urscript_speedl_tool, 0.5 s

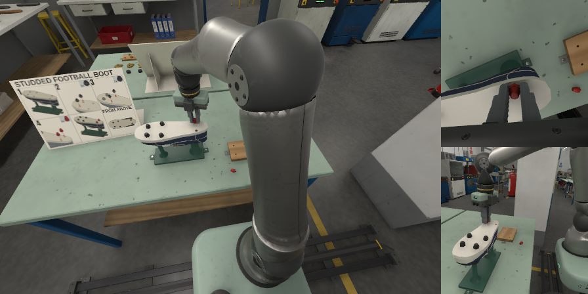R -99 450 480, 0 100 0, 99 0 -15, 15. Camera 631, 0 79 61, 100 0 0

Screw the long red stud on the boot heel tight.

speedl(in_tool([0.000, 0.000, 0.002, -0.01, -0.01, 2.07]), a=5)
rq_move(255)
